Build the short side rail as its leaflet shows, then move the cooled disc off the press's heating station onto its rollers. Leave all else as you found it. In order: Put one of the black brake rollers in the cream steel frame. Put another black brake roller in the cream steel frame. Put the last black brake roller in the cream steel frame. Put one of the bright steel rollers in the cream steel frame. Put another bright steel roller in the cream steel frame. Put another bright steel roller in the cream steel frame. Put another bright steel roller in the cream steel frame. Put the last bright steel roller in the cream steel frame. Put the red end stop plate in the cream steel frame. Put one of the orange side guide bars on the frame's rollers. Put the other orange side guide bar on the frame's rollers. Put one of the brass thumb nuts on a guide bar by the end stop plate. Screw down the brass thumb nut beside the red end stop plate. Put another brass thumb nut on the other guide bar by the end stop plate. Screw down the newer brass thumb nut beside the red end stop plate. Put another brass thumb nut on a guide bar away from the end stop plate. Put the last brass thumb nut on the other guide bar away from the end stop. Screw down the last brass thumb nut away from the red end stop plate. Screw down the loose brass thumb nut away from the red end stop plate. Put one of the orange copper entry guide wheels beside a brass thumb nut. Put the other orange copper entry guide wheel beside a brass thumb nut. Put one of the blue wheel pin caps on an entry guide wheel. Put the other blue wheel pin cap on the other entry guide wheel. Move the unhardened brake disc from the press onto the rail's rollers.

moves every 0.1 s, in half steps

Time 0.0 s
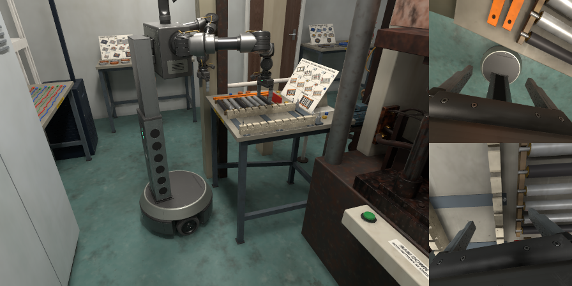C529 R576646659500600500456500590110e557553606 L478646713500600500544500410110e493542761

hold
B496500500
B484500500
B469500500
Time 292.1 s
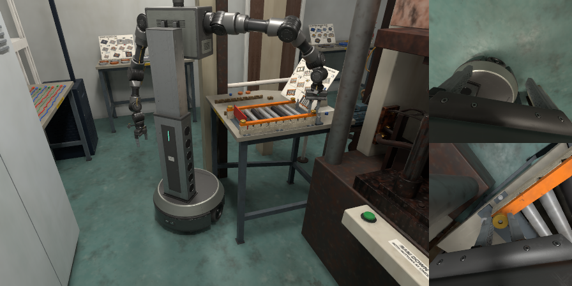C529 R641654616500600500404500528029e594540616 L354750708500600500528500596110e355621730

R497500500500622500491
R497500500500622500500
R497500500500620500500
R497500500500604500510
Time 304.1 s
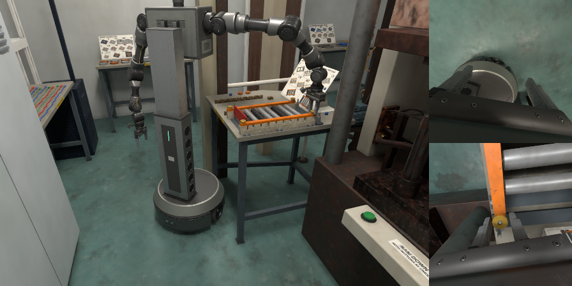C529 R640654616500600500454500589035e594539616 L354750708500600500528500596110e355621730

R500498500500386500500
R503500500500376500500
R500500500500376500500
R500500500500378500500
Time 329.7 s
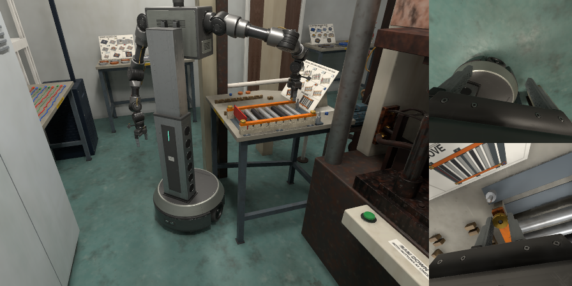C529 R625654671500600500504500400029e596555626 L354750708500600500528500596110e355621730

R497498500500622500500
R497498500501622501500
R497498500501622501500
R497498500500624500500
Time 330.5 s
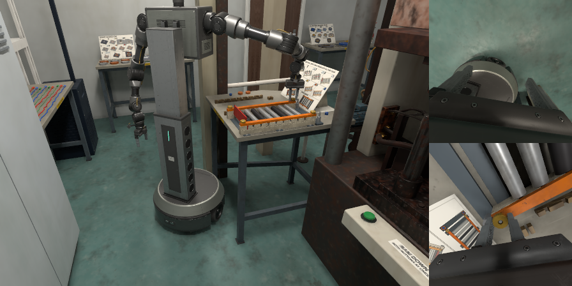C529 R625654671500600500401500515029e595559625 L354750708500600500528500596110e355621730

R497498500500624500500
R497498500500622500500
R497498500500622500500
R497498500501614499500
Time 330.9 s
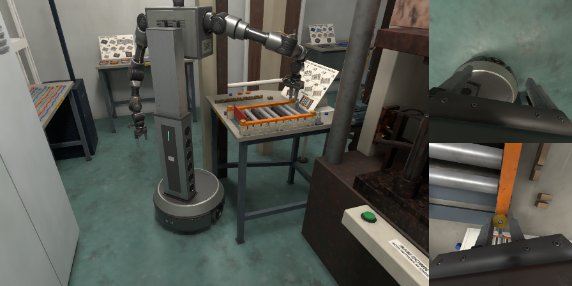C529 R625654671500600500448500585029e594561625 L354750708500600500528500596110e355621730

R496498498500574500500
R496498498500528500500
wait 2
R497498500500500500500
hold
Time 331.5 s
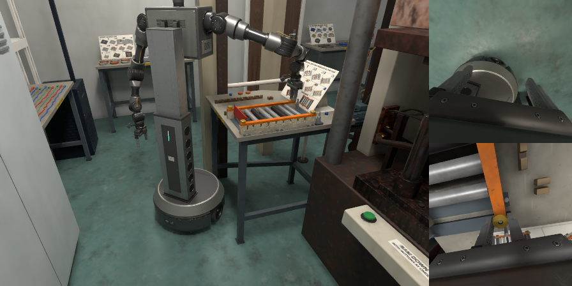C529 R625654671501600500469500595029e593562625 L354750708500600500528500596110e355621730

hold
hold
R499498499500500500500
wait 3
R497498500500490500510
R497498500500452500506
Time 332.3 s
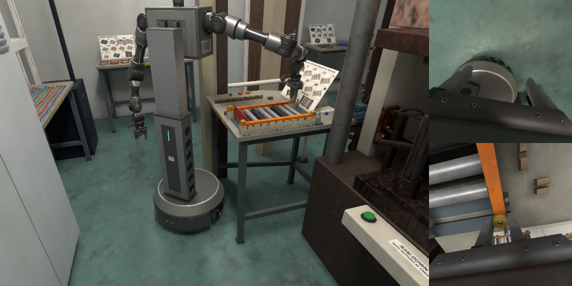C529 R625654671501600500468500595029e593562625 L354750708500600500528500596110e355621730

R496496498500410500500
R499496499500388500500
R500500500500382500500
R500502500500382500500
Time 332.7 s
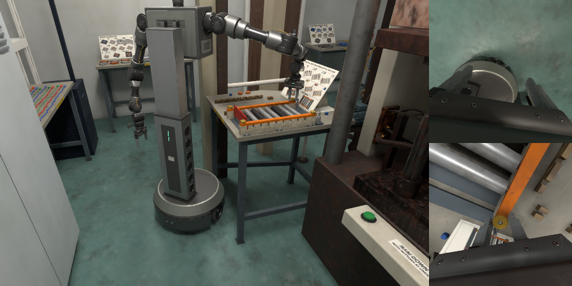C529 R625653670500600500413500550035e594559625 L354750708500600500528500596110e355621730

R500500500500384500500
R500498500499386499500
R499498501499384499500
R499500501500384500500
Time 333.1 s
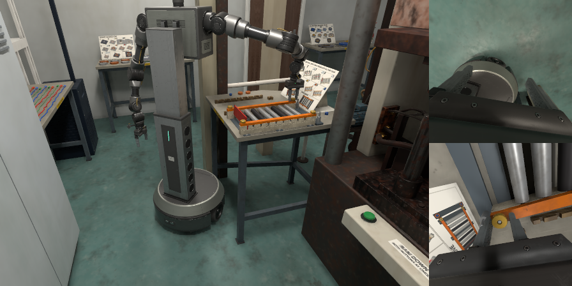C529 R625653670501600500405501469035e595557625 L354750708500600500528500596110e355621730

R500500500500386500500
R501500499500382500500
R500498500500382500500
R500500500500384500500
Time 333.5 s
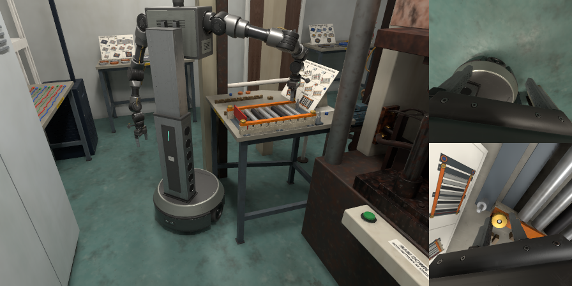C529 R625653670500600500459500409035e596555626 L354750708500600500528500596110e355621730

R500500500500402500465
R500500500500478500500
R500498500500560500500
R500500500500604500500
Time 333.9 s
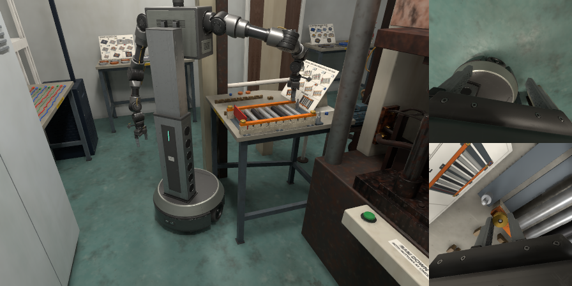C529 R625653671500600501478500402029e596555626 L354750708500600500528500596110e355621730

R499500499500616500500
R499500499500618500500
R500500497500616500500
R499500496500616500500
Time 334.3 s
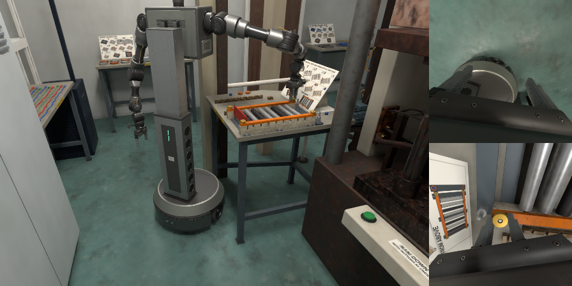C529 R625653671500600501413501451029e595557626 L354750708500600500528500596110e355621730

R497500497500614500500
R497500497500614500500
R496500496500614500500
R496500496500614500500
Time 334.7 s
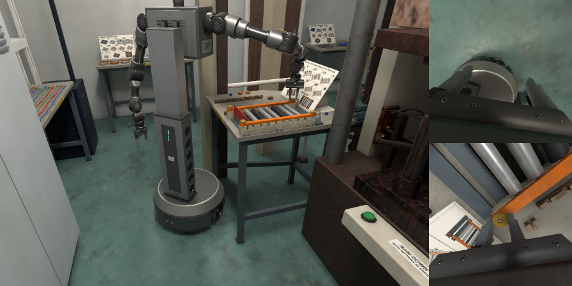C529 R626654671501600501405501530029e594559625 L354750708500600500528500596110e355621730

R496500496500614503500
R494500497500616503500
R494498497500600503510
R494498497500522503506
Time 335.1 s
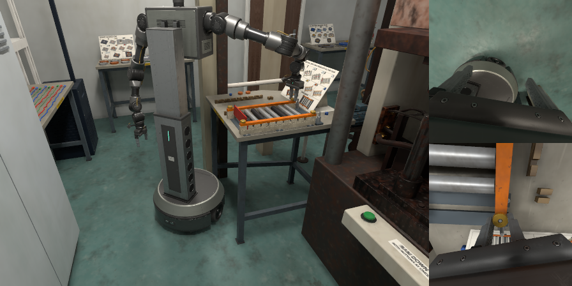C529 R626654671501600500454500589029e594561625 L354750708500600500528500596110e355621730

R493498498499434501500
R492498497500386500500
R497498500500374500500
R500502500500374500500
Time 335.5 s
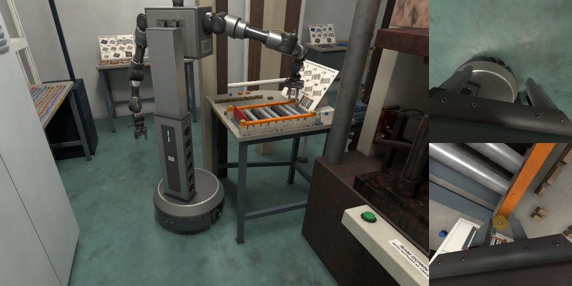C529 R625653670501600500411501545035e594559625 L354750708500600500528500596110e355621730

R503500500500392500465
R501500501500474500500
R496500501501564501500
R496500501501614501500
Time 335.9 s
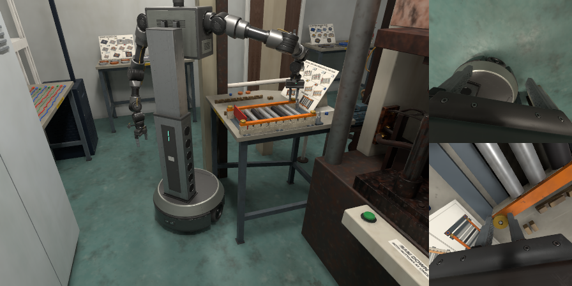C529 R625653670501600500403501524029e594558625 L354750708500600500528500596110e355621730

R497500503501624501500
R497500503501626501500
R499500501501616501500
R499498501501574501500
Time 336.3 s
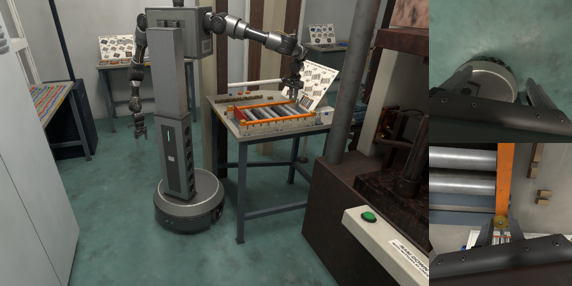C529 R625654670501600500455500589029e594561625 L354750708500600500528500596110e355621730

R500498500501530501500
hold
hold
hold
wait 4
